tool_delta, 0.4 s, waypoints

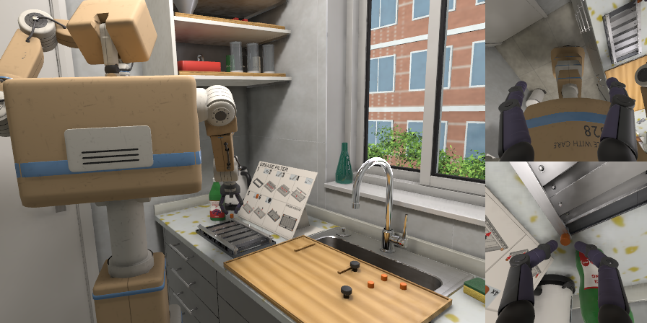R -73 489 1460, -1 98 20, -100 1 -7, 26, tips 0 -22 146, 0 21 147. L -414 48 1151, 0 100 0, 98 0 20, 126, tips 0 75 146, 0 -74 147. Base. Camera 552, -1 17 99, 100 4 0

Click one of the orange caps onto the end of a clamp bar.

R503500512500500500501t500500500i500501500 L500500500500500500500 B500500500
